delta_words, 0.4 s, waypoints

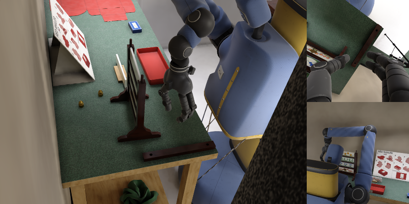R 129 828 874, 4 100 -4, 68 -6 -73, 46, tips 0 -35 177, 15 33 178, -15 34 178. Base. Camera 1010, 4 67 74, 100 -6 0

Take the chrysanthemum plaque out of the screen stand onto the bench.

R left 42 up 91 away 44 ccw 26 open 1t500499500i500501500m500500500 B500500500
